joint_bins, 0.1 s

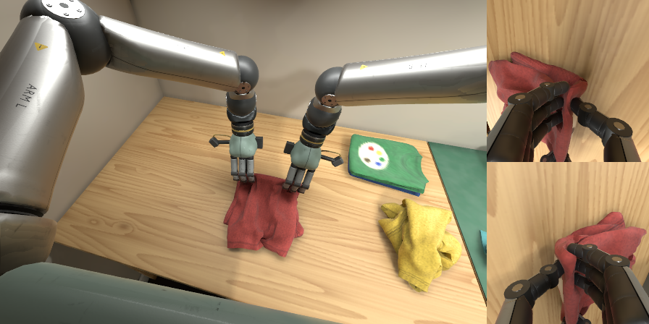R joints 110 18 -126 94 -56 36 -11, 481 -75 65, -31 12 -94, -95 3 32, 5, tips 0 -10 144, 23 9 145, 0 13 147, -23 10 146. L joints 106 17 -121 90 -63 34 -17, 488 69 66, -31 -11 -94, 95 -2 -31, 5, tips 0 11 144, 23 -8 146, 0 -12 147, -23 -10 146. Torso joints 660. Base. Head 10 52. Camera 130 13 599, 60 11 -79, 17 -99 0

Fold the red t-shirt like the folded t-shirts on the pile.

125 125 126 119 128 131 124 0 128 128 128 128 128 128 128 128 128 128 128 128 125 124 125 119 128 131 123 0 128 128 128 128 128 128 128 128 128 128 128 128 128 128 128 128 128 128
